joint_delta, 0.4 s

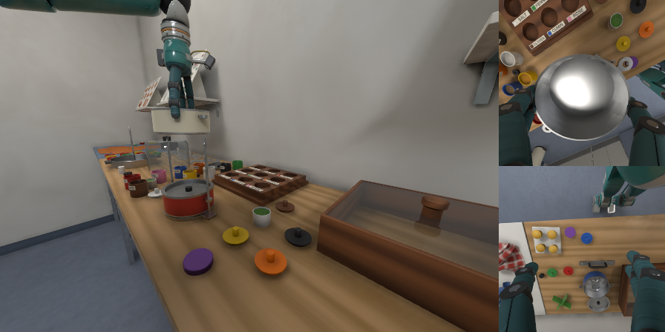R joints 99 99 -59 128 122 -101 -33, 289 -300 282, -1 0 -100, 0 100 0, 126, tips 0 -75 146, 12 74 147, -12 74 147. L joints 69 107 -47 101 -71 100 -107, 353 486 255, -1 0 -100, -56 -83 0, 123, tips 0 70 146, 12 -70 147, -12 -71 147. Torso joints 483. Base. Head 46 14. Camera 174 67 229, 67 70 -25, 72 -70 0

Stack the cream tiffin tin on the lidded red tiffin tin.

L467520483539502438502485t500473505i500522505m500522505 B500500500 E499500
